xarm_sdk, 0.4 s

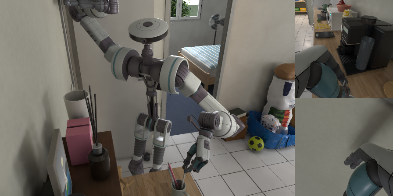R 411 -111 917, 79 60 11, 60 -80 3, 119, tips 21 -14 152, 30 130 154, 6 130 155. L 465 478 227, 38 -42 -82, -73 -68 1, 0, tips 22 -45 152, 25 -69 154, 8 -55 83. Camera 1200 708 997, -76 -45 -47, -52 86 0
right.set_servo_cartesian([410.7, -110.7, 916.9, 13.1, -83.5, -156.1])
right.set_gripper_position(850)
right.move_thumb(21.3, -13.6, 151.9)
right.move_index(30.0, 129.6, 153.6)
right.move_middle(5.7, 130.2, 154.5)
left.set_servo_cartesian([464.6, 478.3, 227.0, 179.6, -34.5, -46.8])
left.set_gripper_position(0)
left.move_thumb(21.9, -45.4, 152.5)
left.move_index(24.6, -68.7, 154.5)
left.move_middle(8.5, -55.1, 82.8)

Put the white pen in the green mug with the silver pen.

right.set_servo_cartesian([411.3, -110.7, 915.9, 13.0, -83.6, -155.9])
left.set_servo_cartesian([464.9, 475.6, 177.6, 179.6, -34.6, -46.7])
left.move_thumb(21.8, -48.4, 151.5)
left.move_index(25.0, -65.4, 153.4)
left.move_middle(8.5, -55.1, 82.0)
